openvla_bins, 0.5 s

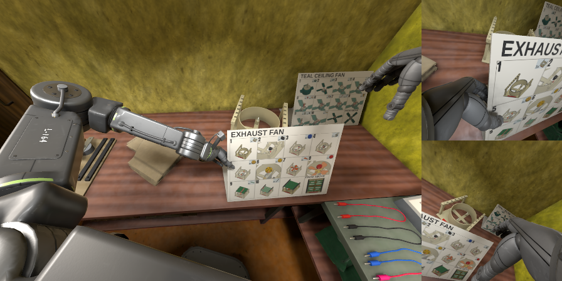R 331 -82 294, 0 66 75, 24 -73 64, 81, tips 13 -10 103, 18 89 104, 3 90 105, -11 90 102, -24 88 86. L 75 84 546, 73 63 27, 6 33 -94, 29, tips 12 -18 105, 18 -60 105, 3 -60 105, -10 -60 102, -23 -62 92. Base. Head 14 49. Camera 1419, 0 -66 -75

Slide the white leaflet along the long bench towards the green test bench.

128 128 128 128 128 128 255 128 128 128 128 128 128 128 128 128 128 128 128 128 128 128 128 128 128 128 128 128 36 128 122 128 128 133 128 128 135 128 128 134 128 128 134 128 128 128 128 128 128
